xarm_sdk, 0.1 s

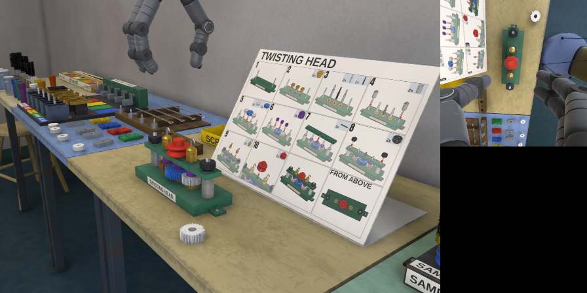R 596 28 259, 0 -1 -100, -99 -14 0, 77, tips 0 -51 176, 15 49 178, -15 49 178. Base. Camera 316 -657 334, 46 83 -31, 88 -48 0
arm.set_servo_cartesian([596.2, 28.3, 258.9, 180.0, -0.6, -82.0])
arm.set_gripper_position(430)
arm.move_thumb(0.0, -50.7, 176.3)
arm.move_index(15.2, 48.7, 178.1)
arm.move_middle(-15.2, 48.7, 178.1)
base.move(0.0, 0.0, 0.0)

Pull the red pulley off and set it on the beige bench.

arm.set_servo_cartesian([604.4, 28.3, 216.7, 180.2, -0.6, -82.0])
arm.set_gripper_position(325)
arm.move_thumb(0.0, -39.7, 176.3)
arm.move_index(15.2, 36.7, 178.1)
arm.move_middle(-15.2, 36.7, 178.1)
base.move(0.1, 0.1, 0.0)
